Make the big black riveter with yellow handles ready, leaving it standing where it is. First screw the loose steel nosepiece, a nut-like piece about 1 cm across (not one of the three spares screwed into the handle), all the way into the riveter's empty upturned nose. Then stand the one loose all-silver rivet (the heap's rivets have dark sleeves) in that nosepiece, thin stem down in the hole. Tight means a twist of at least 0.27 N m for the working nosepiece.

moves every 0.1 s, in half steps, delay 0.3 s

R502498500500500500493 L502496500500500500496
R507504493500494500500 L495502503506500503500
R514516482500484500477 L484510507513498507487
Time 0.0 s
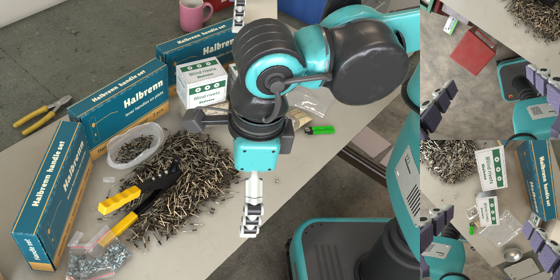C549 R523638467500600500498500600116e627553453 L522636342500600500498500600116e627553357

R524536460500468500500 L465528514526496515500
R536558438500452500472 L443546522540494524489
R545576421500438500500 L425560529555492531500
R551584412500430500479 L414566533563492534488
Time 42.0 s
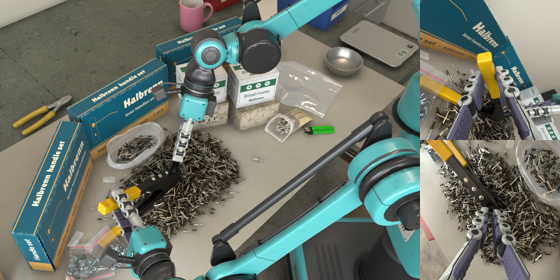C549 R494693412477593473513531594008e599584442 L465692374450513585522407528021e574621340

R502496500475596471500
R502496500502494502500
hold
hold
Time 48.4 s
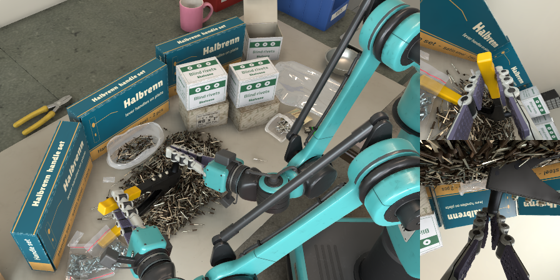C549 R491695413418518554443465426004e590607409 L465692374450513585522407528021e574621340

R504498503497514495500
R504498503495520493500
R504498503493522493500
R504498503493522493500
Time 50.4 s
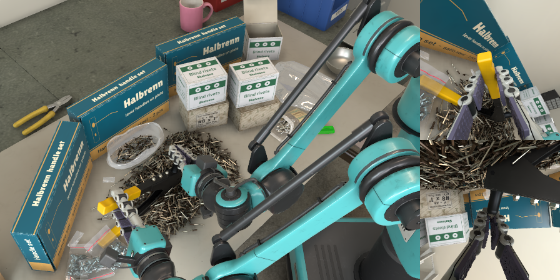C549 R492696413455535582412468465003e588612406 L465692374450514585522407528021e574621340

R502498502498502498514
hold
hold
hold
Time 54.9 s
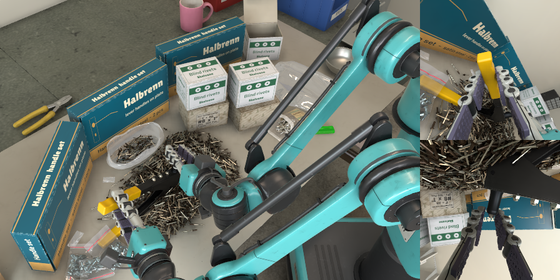C549 R493695413456536582411469466020e588611406 L465692374450513585522407528021e574621340

R549458489470518509500
R562470504451534513500
R572478520434550518500
R580486531423564518500
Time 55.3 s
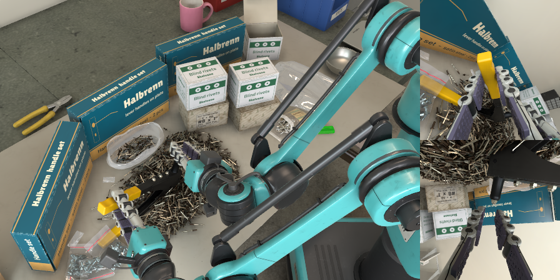C549 R497689411459541581410466472020e592604407 L465692374450513585522407528021e574621340

R583488536419574517500
R585490536422582514500
R585492536427588509500
R583502536434594504500
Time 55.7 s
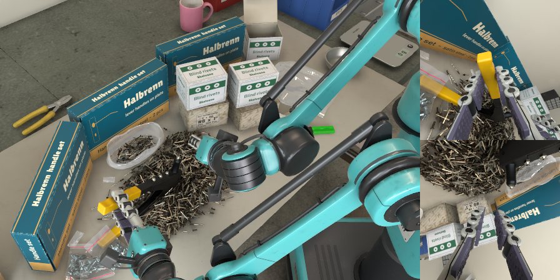C549 R511686415480572567414454524020e600591417 L465692374450513585522407528021e574621340

R581516536439598499500
R579538535446604494500
R579554533453606489500
R577564533461606480500
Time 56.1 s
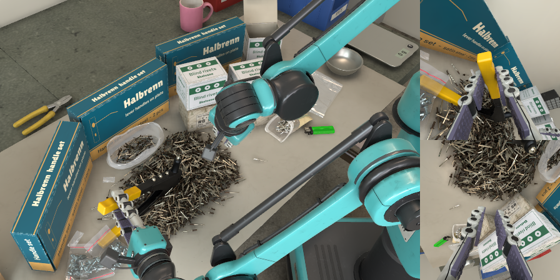C549 R523687420504590543438468572020e605582430 L465692374450513585522407528021e574621340

R571566532466602475500
R558554527474584475500
R543540520481562480500
R524522511490536488500
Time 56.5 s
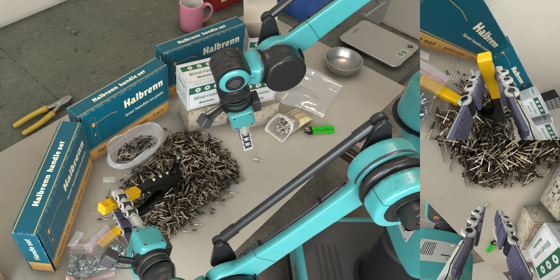C549 R537698426530595506496495600020e603581439 L465692374450513585522407528021e574621340

R513508507
hold
hold
hold
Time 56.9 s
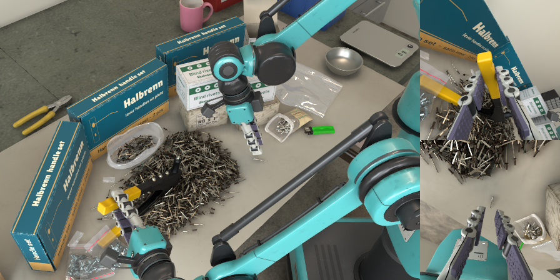C549 R541702428536593493517500599020e599583443 L465692374450513585522407528021e574621340

hold
hold
R500500500
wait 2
R502498502
hold
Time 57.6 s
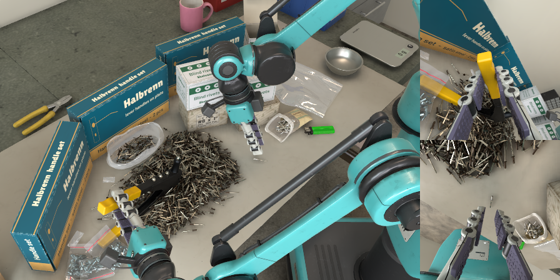C549 R541702428537593493517500599020e599584443 L465692374450513585522407528021e574621340

hold
R502504500500498500497
R502512500500496500494
R502526500500492500500
R502536500500490500500
R502538500500490500497
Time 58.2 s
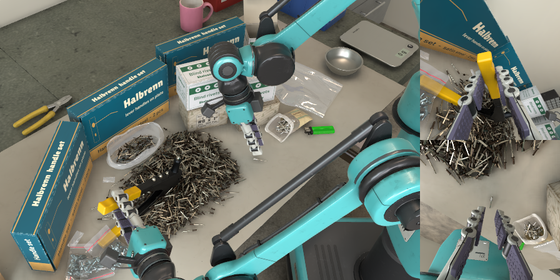C549 R541703428537593494517500599016e598584443 L465692374450513585522407528021e574621340

R502534500
R502524502500496500500
R502514502
hold
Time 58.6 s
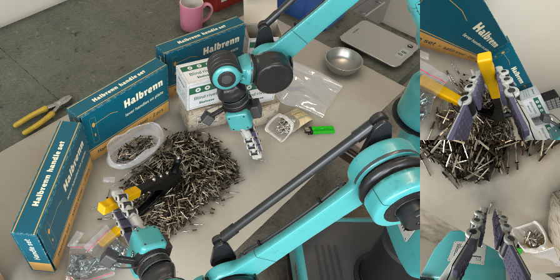C549 R541709428537593495512500599011e595587442 L465692374450513585522407528021e574621340

R502500500
hold
hold
hold
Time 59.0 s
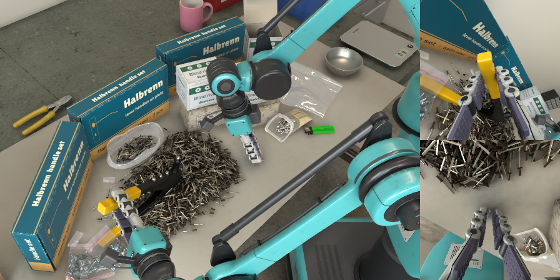C549 R541712428537593496511500599011e593588442 L465692374450513585522407528021e574621340

R502498500
R502500500
R502502500
hold
R500502500
R502498500
hold
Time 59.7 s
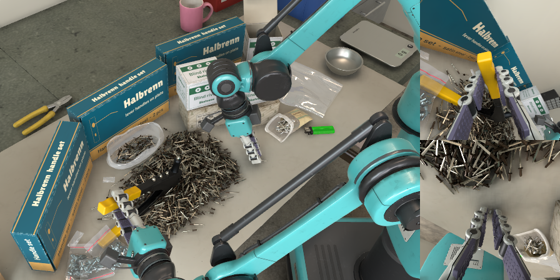C549 R541712428537593496511500599011e593589441 L465692374450513585522407528021e574621340

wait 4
R500496500
R500496500500500500494
R500496502500500500489
R502496502
hold
hold
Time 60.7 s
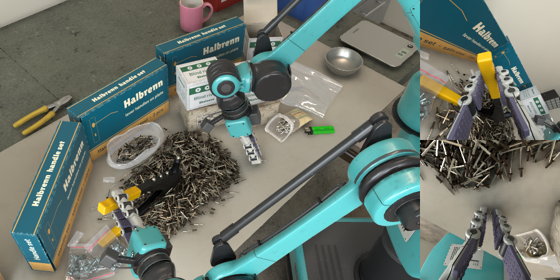C549 R541712428537593496511500599006e593589441 L465692374450513585522407528021e574621340

hold
R502490500
R500480500
R491460494
R479440490501502504500
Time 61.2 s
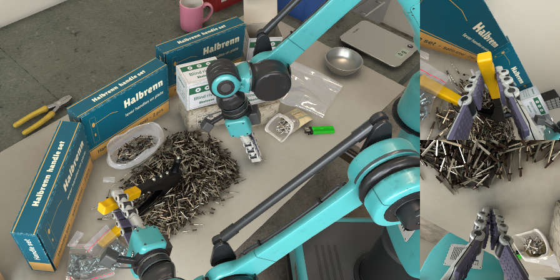C549 R541712428537593496511500599002e593589441 L465692374450513585522407528021e574621340

R465426481507506516500
R452422477517514530500
R442434473527524550500
R436446472536534570500
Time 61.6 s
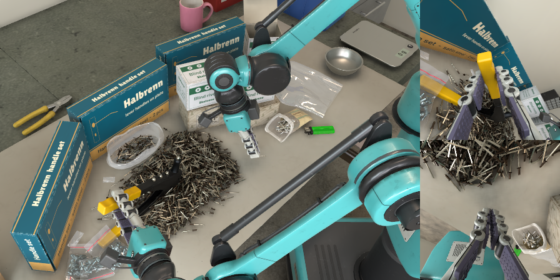C549 R538704426535593497512499599002e597585441 L465692374450513585522407528021e574621340

R432456471537540584500
R433458469533542594500
R431458469528542599500
R433458469521540602500
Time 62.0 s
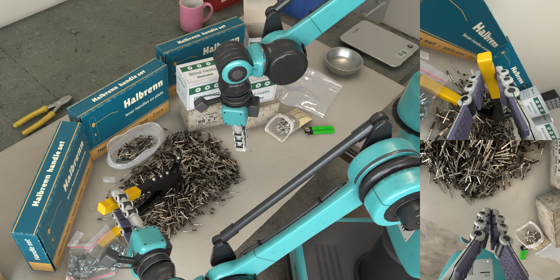C549 R528695422504599511530488595002e609577438 L465692374450513585522407528021e574621340

R433456469515536605500
R433456469511532606500
R435458469505528605500
R438462470500522598500
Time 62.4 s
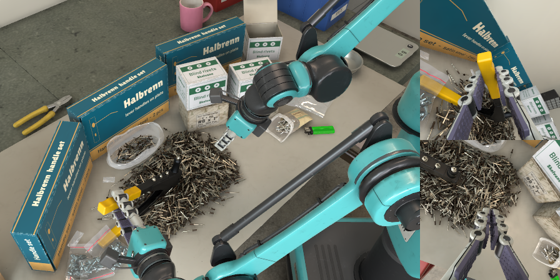C549 R516689417457585529555499584002e617574433 L465692374450513585522407528021e574621340

R448474474497514581500
R457490482497508558500
R467506492500506535500
R474518499
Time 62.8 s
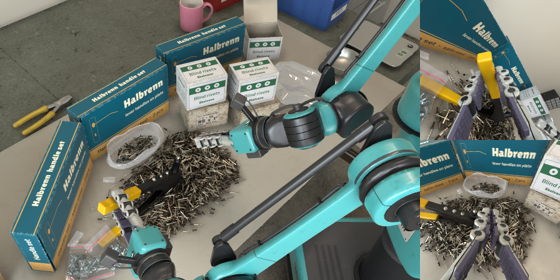C549 R505683412423551539558530575002e611580424 L465692374450513585522407528021e574621340

R483518503
R489514504
R496506501
hold
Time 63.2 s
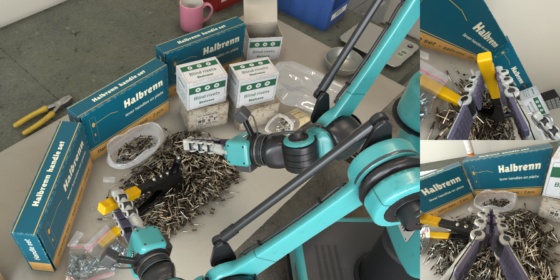C549 R500685410417539541555539574002e604587418 L465692374450513585522407528021e574621340

hold
hold
R500500502
R500502500
R500504500
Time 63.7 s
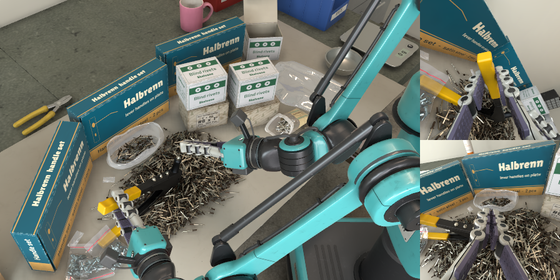C549 R500687410417539541555539574002e603587418 L465692374450513585522407528021e574621340

R500504500500498500500
hold
hold
hold
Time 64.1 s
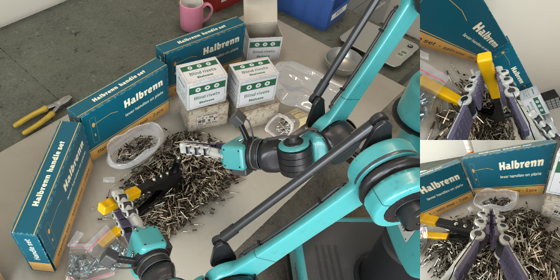C549 R499688410417539541555539574002e603588417 L465692374450513585522407528021e574621340

R502498500
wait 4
R502498500
hold
R500500500
R500500500
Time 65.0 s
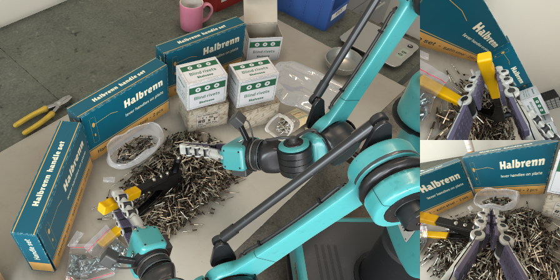C549 R499688410417539540554539574002e602588417 L465692374450513585522407528021e574621340

R502496502
hold
hold
hold
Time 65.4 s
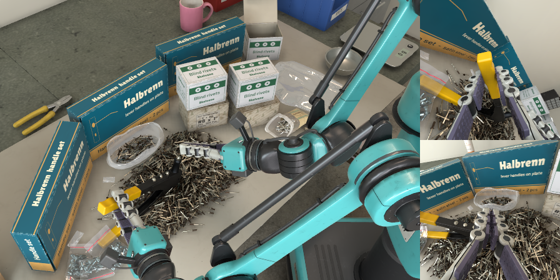C549 R499688410417538540554539575001e602589417 L465692374450513585522407528021e574621340

hold
hold
R502496500500502500500
hold
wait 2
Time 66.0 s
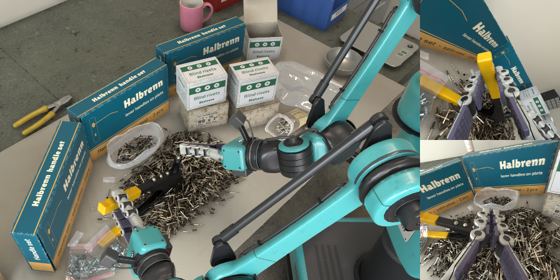C549 R499688410417539540554539574002e602588417 L465692374450513585522407528021e574621340

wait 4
R502498502
hold
R500500500
hold
hold
R502496502
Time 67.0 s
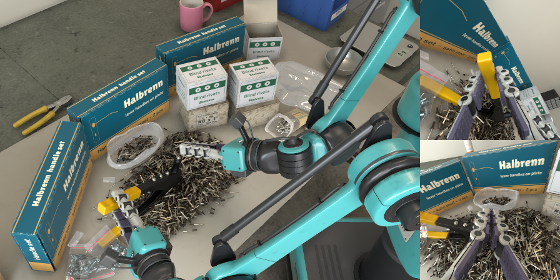C549 R499688410417539541555539574002e602588417 L465692374450513585522407528021e574621340

hold
hold
hold
hold
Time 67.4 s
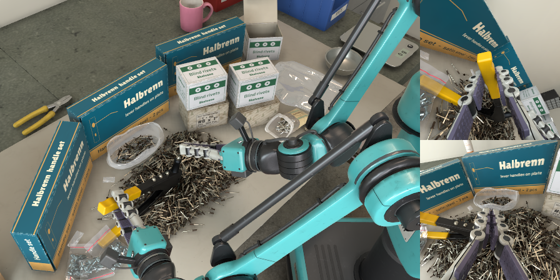C549 R499688410417539541555539574001e602588417 L465692374450513585522407528021e574621340

hold
R502496500
R502496500500500502500
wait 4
R504498503
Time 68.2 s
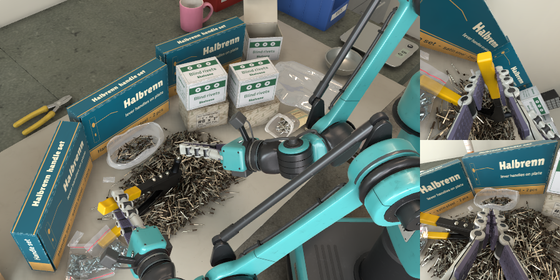C549 R499688410417538541555539574002e602589417 L465692374450513585522407528021e574621340

hold
hold
R502498500
hold
R500500500
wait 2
R502496502
hold
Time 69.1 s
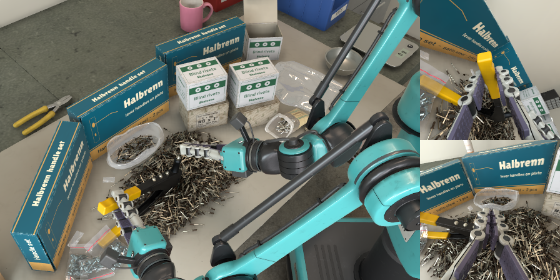C549 R499688410417538541555539574001e602589417 L465692374450513585522407528021e574621340

hold
hold
hold
hold
hold
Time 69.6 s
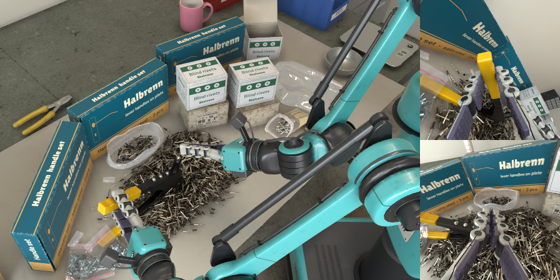C549 R499688410417538541555539574001e602589417 L465692374450513585522407528021e574621340

R504494503
R504492503
R504492503498500498500
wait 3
R502496502 L502496502500500500515
hold
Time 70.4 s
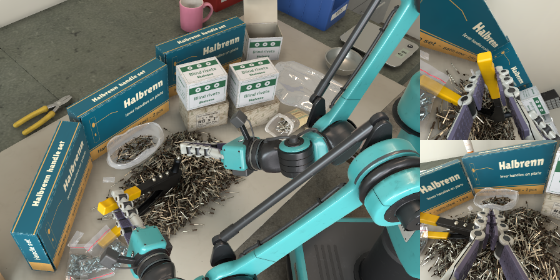C549 R500687410418540541555539574001e603588418 L465692374450513585522407528021e574621340

hold
hold
hold
hold
L502496500500500500512
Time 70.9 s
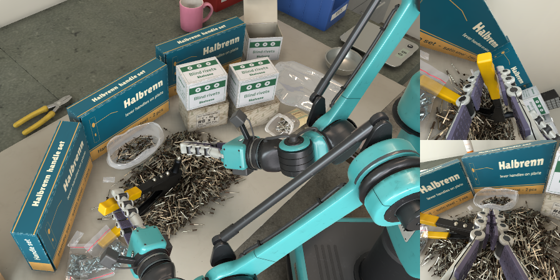C549 R500687410418540541555539574001e603588418 L465692374450513585522406528037e574621340

hold
hold
hold
hold
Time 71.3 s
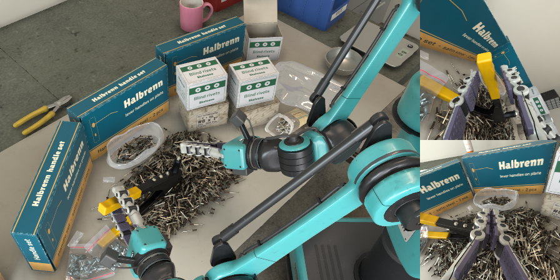C549 R500687410418540541555539574002e603588418 L465692374450513585522406528049e574621340

L507496493
L513494484
L522492468
L530490461500502500500
L542492471500510500500
L551496491500522500500
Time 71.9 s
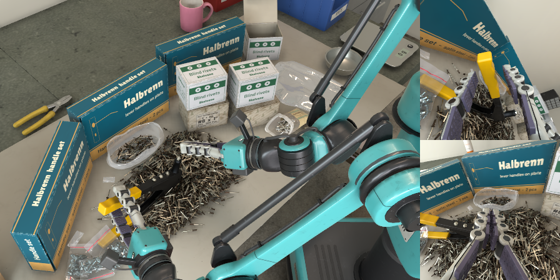C549 R500687410418540541555539574002e603588418 L466691373450513585522406527049e575620339

L558502517500532500500
L560506536500540500500
L553506541500536500500
L542504534500530502500
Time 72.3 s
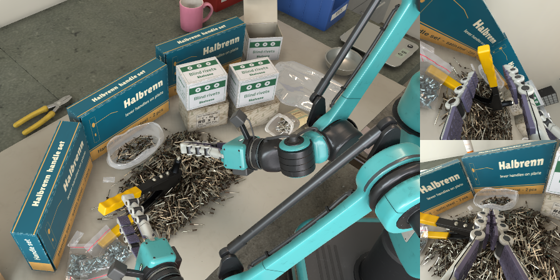C549 R500687410418540541555539574002e603588418 L472691368455513588524406526049e576620336

L527502521
hold
hold
hold
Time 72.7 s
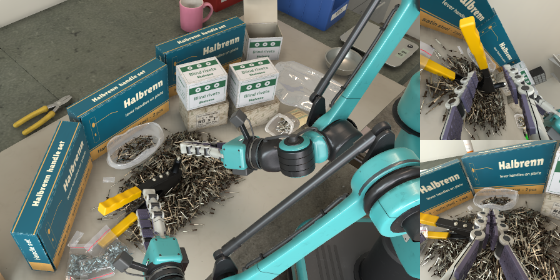C549 R500687410418540541555539574002e603588418 L481692374473513595529407521049e574622337

hold
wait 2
L501496504
hold
hold
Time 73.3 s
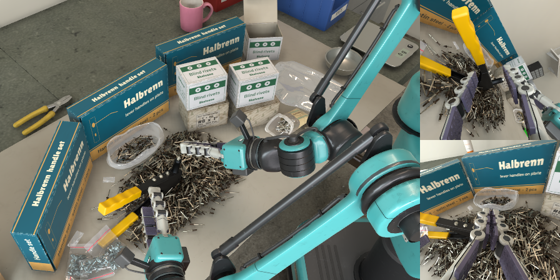C549 R500687410418540541555539574002e603588418 L481693375475513596529407520049e574623337

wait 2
R502496500498500502500
R502496500496500501500
R502498500
R502498500496500501500
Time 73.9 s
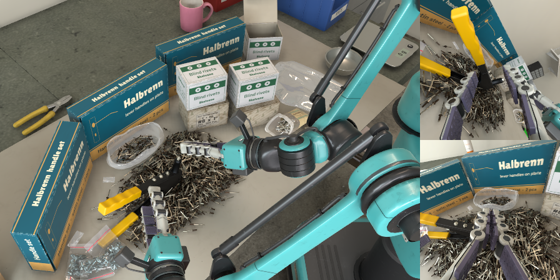C549 R500687410418540541555539574002e603588418 L481693375475513596529407520049e574623337

R502500500
hold
hold
hold
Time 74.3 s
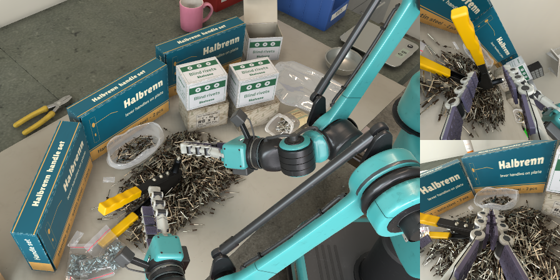C549 R500687410417540540555541573002e603587418 L481693375475513596529407520049e574623337

hold
R500498502
hold
hold
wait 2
